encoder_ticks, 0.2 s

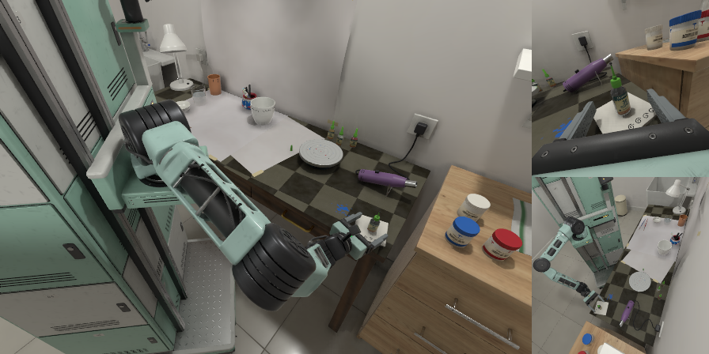R joints 58 95 38 101 108 49 155, 789 -173 36, 89 45 -10, 45 -89 0, 90. Torso joints 717. Camera 403 -641 707, 9 73 -67, 99 -11 1
2708,3131,2482,3199,3273,2607,3817,90,717

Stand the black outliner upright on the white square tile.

2763,3094,2463,3273,3254,2618,3807,110,717
